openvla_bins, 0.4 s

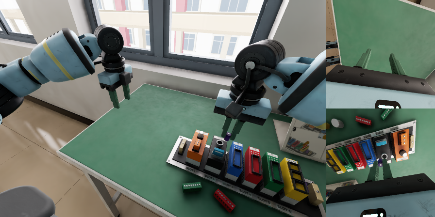R 188 72 399, -1 80 59, -90 -27 35, 13. L -153 -30 521, 0 80 61, 43 -55 72, 53. Base. Camera 436, 0 -80 -60

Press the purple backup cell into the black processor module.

119 131 134 128 127 127 0 128 128 128 128 128 128 123 128 128 128
